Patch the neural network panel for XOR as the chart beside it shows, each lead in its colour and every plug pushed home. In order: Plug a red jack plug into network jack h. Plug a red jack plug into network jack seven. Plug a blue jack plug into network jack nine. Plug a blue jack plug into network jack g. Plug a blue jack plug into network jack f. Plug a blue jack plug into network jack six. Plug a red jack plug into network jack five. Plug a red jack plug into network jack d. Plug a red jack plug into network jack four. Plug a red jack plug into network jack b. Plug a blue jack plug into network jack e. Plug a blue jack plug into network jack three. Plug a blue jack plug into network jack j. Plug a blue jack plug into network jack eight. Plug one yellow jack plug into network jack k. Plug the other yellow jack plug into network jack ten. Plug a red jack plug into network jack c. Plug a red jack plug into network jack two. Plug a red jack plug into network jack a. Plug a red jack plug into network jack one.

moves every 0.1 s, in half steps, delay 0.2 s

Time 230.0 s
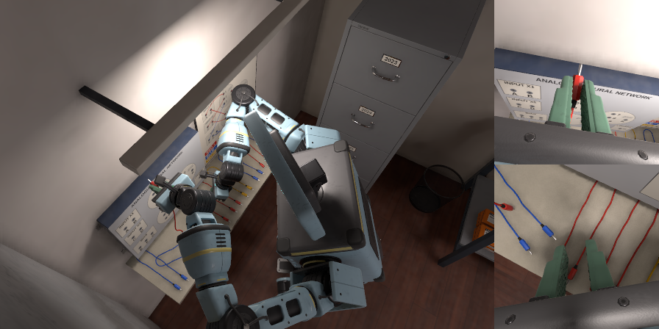C557 R461801400457590495489500599022e495734478 L428715369429549550558500582011e490702269

hold
hold
hold
R503500501 L499498503500498500500
R504500502501500497500 L498494508500494500500
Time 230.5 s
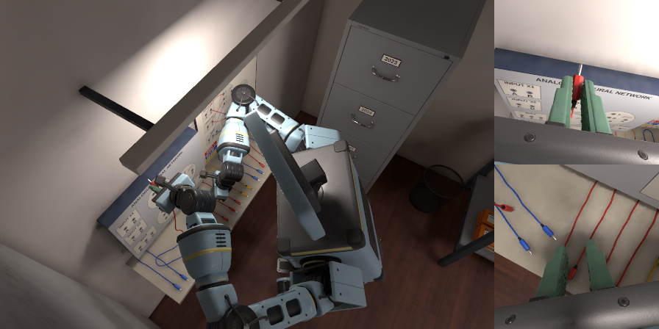C557 R461801400457590495489500599022e495734478 L428715369429549550558500582011e490702269

R505498504 L494490516498488501500
R508498504501500497500 L491488523499484503500e491488540
R513498505501500494500 L487490531501480502500e486494553
R517500508500500493500 L483492536501474502500e488490567
R517500508500500493500 L484498540501472502500
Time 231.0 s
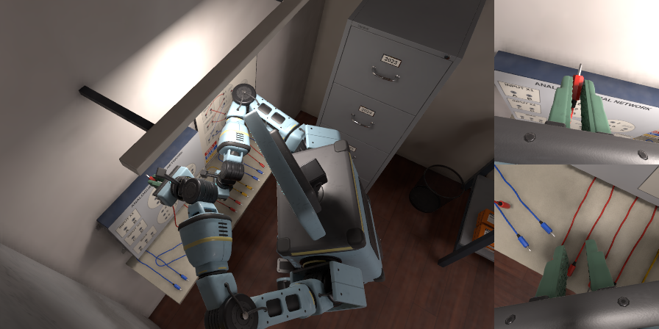C557 R463801401459591495489500599022e495734478 L426713373424549543550500587011e490700275

R516496509501500494500 L487498541501472502500
R515498507501500494500 L487504533501474502500
R511498505501500494500 L488504528501478502500
R509498503501500494500 L492502520501486502500
L495500513500492500500
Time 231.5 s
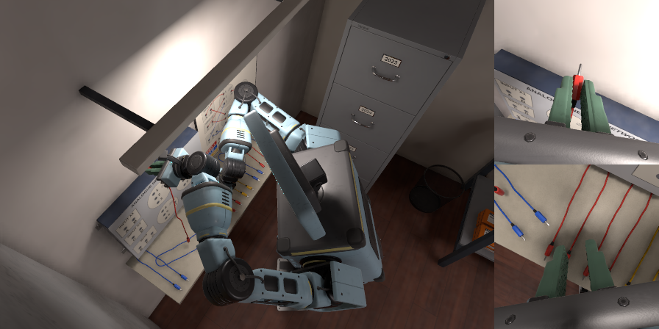C557 R467801403464593496489500599022e497733480 L422713383415548524527500596011e488697294

R503500501 L498500504500496500500
hold
L500500500
hold
hold
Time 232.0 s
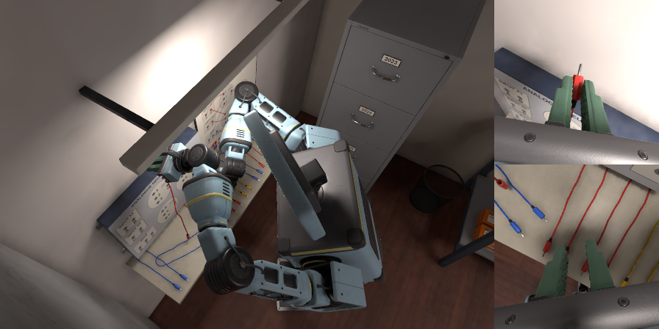C557 R468800404466594496489500599022e497733481 L421713385414547519521500598011e488696300

hold
hold
hold
hold
hold
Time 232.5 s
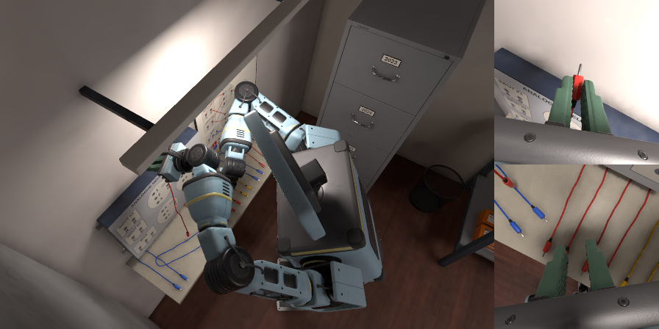C557 R468800404466594496489500599022e497733481 L421713385414547519521500598011e488696301

hold
hold
hold
hold
hold
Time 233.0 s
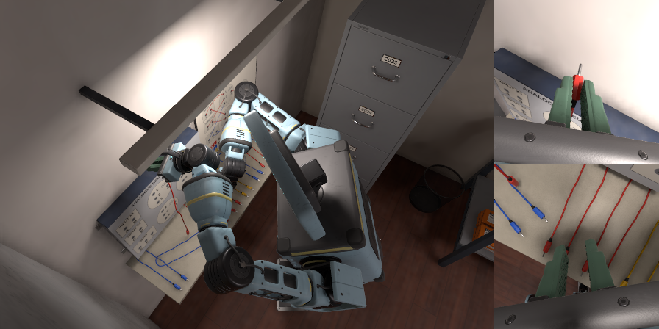C557 R468801404466594496489500599022e497733481 L421713385414547519521500598011e488696301

hold
hold
hold
hold
hold
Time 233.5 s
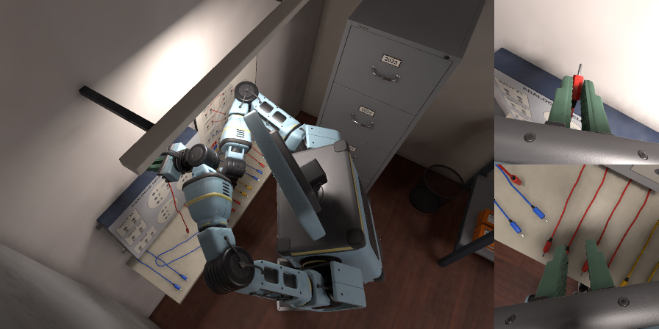C557 R468800404466594496489500599022e497733481 L421713385414547519521500598011e488696301

hold
hold
hold
hold
hold
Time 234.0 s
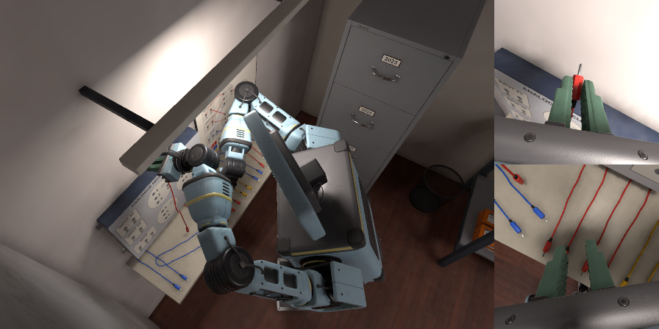C557 R468800404466594496489500599022e497733481 L421713385414547519521500598011e488696301

hold
hold
hold
hold
L501508497
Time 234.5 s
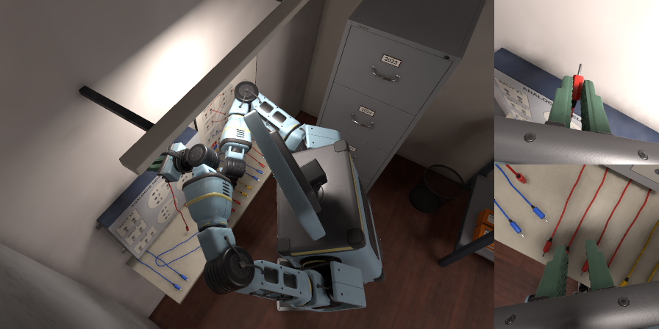C557 R468800404466594496489500599022e497733481 L421713385414547519521500598011e488696301

L501518494499498498500
L502532492498496497500
L502544489499496496500
L503556486499496496500
L504566481498494494500
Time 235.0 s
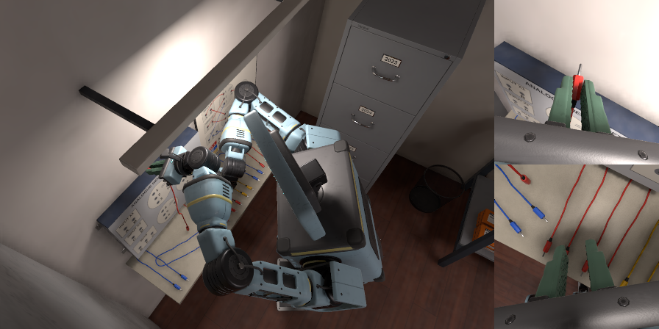C557 R468800404466594496489500599022e497733481 L421718384414549517520500598011e487697300

L506568477499492491500
L507568471498492489500
L509566460498488487500
L512564450499484484500
L514566439498482480500
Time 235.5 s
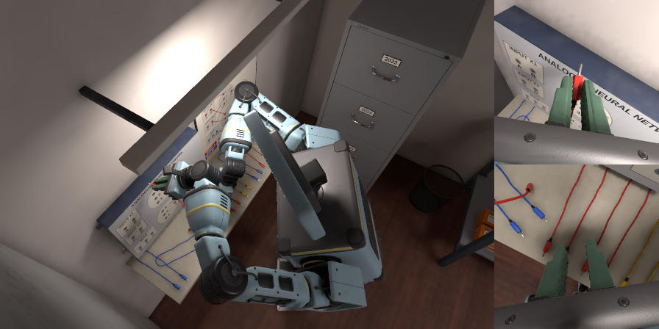C557 R468801404466594496489500599022e497733481 L423735377417555511513500599011e484702296

L516564431499480477500e496512466
R496500498500504500500 L518564427499478474500e498512462
R492502491499510498500 L519562429500478476500
R480504482499524496500 L517566430502478474500
R467506474501540494500e458492446 L515568434503478476500
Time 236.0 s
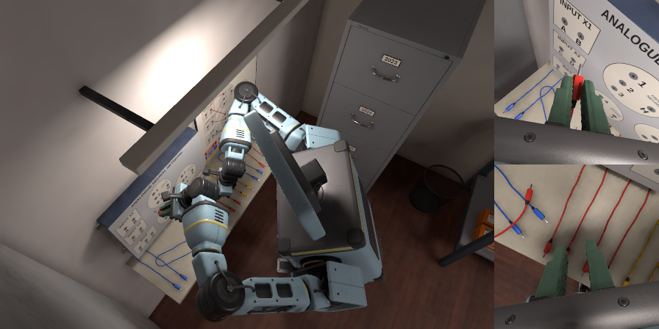C557 R467801403466594497491500600022e497733480 L427753360429571497495500600011e482706288

R454510461500554493500e449498429 L515572434502480479500
R446512452496566491500e447504415 L515574437502482479500
R441514449495574489500 L515576437504482478500
R439512447494574492500 L513574438505480479500
R439512447493574493500 L515572437506480481500
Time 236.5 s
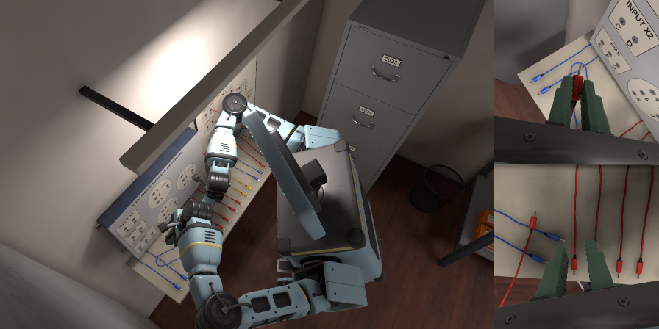C557 R456803394475596510537500593022e486733465 L432772342447584487477500597011e481714277

R441512449493572493500 L516572438506482481500
R446512452493566493500 L514566447508484483500
R454508461493556497500 L513556455506486484500e507524468
R467506474494540499500 L509538467505490489500
R480504485496524501500 L505522482503494493500
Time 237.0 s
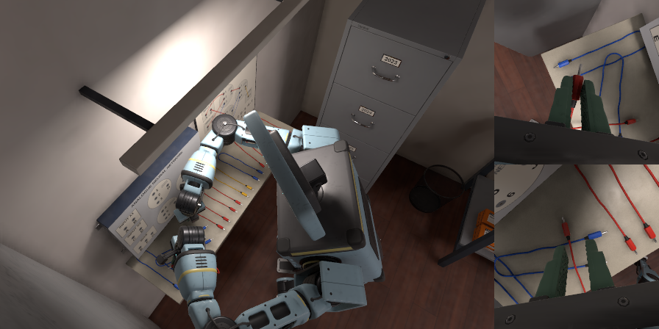C557 R441807380492598516586499551022e477739443 L436791326465592485461500592011e482725265

R490504492 L503512491
hold
R500500500500500500500
hold
hold
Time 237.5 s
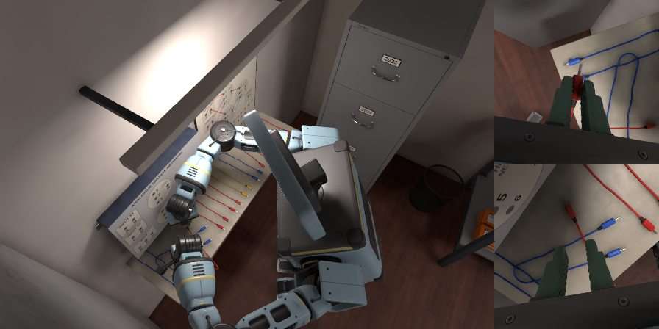C557 R437807377494599515593500536022e476741436 L437795323469594485457500590011e483727261

hold
hold
hold
hold
hold
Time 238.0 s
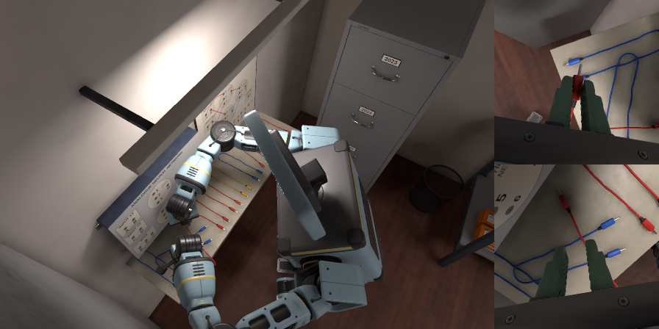C557 R437807377494599515593500536022e476741436 L437795323469594485457500590011e483727261

hold
hold
hold
hold
hold
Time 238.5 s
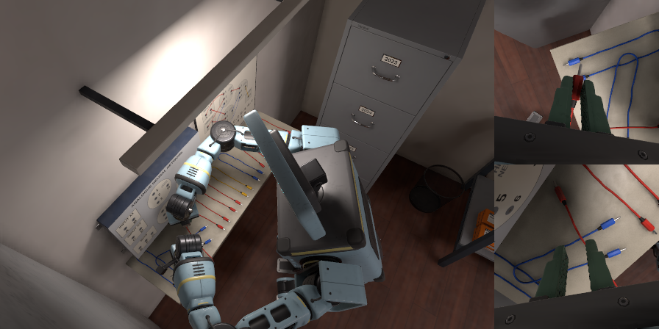C557 R437807377494599515593500536022e476741436 L437795323469594485457500590011e483727261

hold
hold
hold
hold
hold
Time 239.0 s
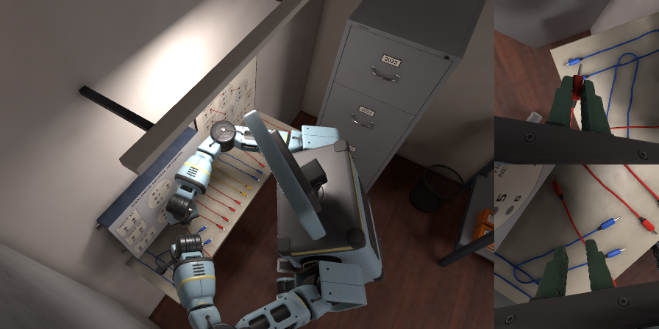C557 R437807377494599515593500536022e476741436 L437795323469594485457500590011e483727261

hold
hold
hold
hold
R495510506504494502500
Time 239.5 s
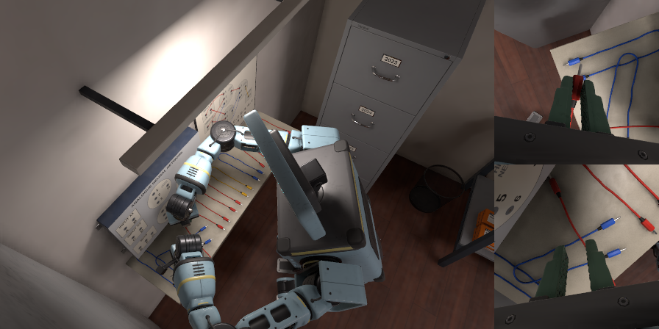C557 R437807377494599515593500536022e476741436 L437795323469594485457500590011e483727261

R489526515511488505503
R480550528521482510500
R474566537526474514500
R472574544529470517500
R472572544529470517500
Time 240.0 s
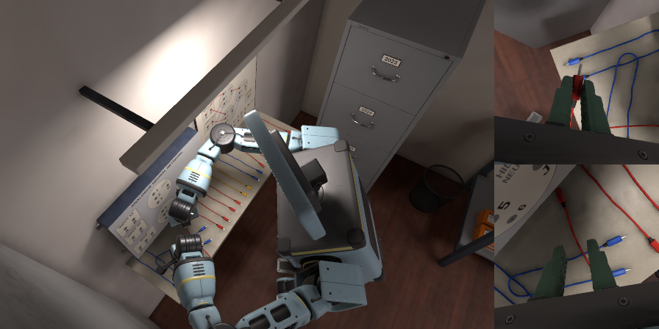C557 R434815381487596525589500546025e476742435 L437795323469594485457500590011e483727261

R478554532522478514500
R486536519514486510500
R492516510506492505500 L500500500
hold
hold
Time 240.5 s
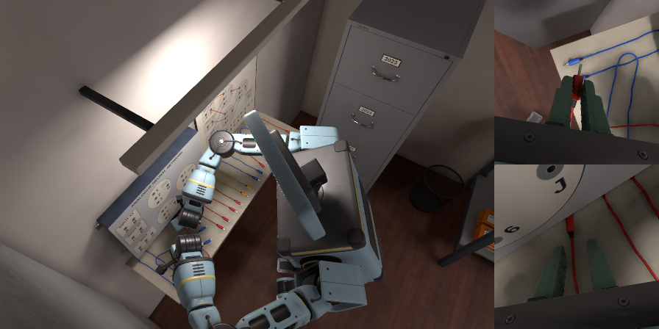C557 R429829389470587538577499563025e476748432 L437795323469594485457500590011e483727261

hold
hold
hold
hold
hold
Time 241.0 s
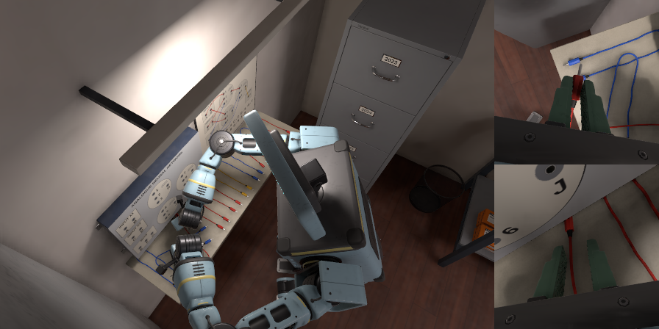C557 R429829390469587538577500564025e476749433 L437795323469594485457500590011e483727261

hold
hold
hold
hold
hold
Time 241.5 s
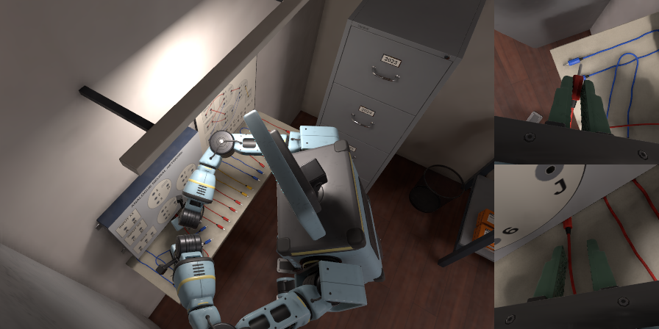C557 R429829390469587538577500564025e476749433 L437795323469594485457500590011e483727261

hold
hold
hold
hold
hold
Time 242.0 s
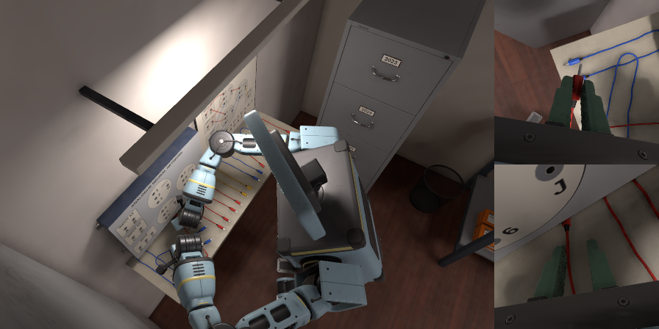C557 R429829390469587538577500564025e476749433 L437795323469594485457500590011e483727261

hold
hold
hold
hold
hold
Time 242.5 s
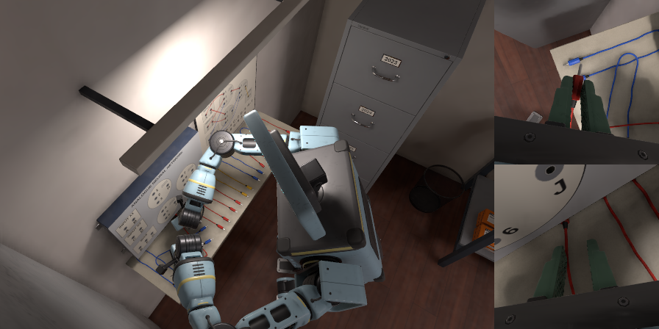C557 R429829390469587538577500564025e476749433 L437795323469594485457500590011e483727261

hold
hold
hold
hold
hold
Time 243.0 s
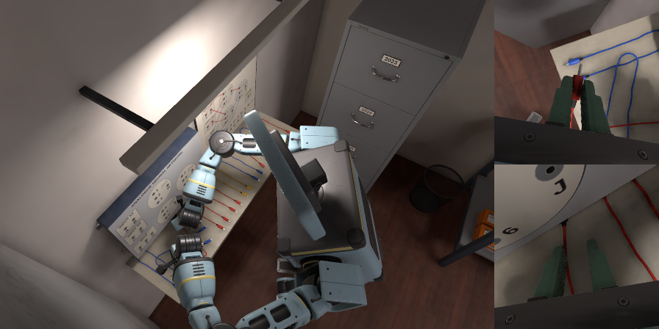C557 R429829390469587538577500564025e476749433 L437795323469594485457500590011e483727261

hold
hold
hold
hold
hold
